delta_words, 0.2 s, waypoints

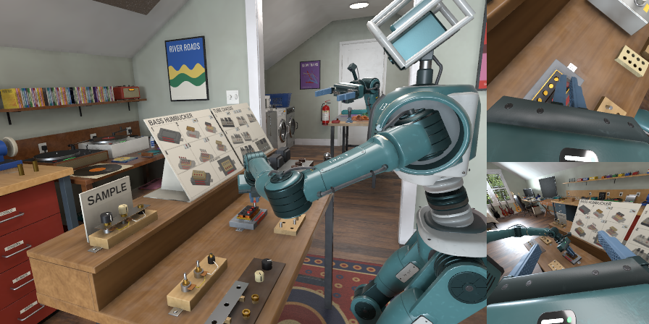R 315 44 1194, -89 13 -43, -45 -13 88, 110. L 21 385 1058, -2 79 62, 100 -1 4, 8. Base. Camera 458, -1 23 97, 100 5 0

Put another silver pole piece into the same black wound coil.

L left 1 down 3 away 1 close 8 B500500500
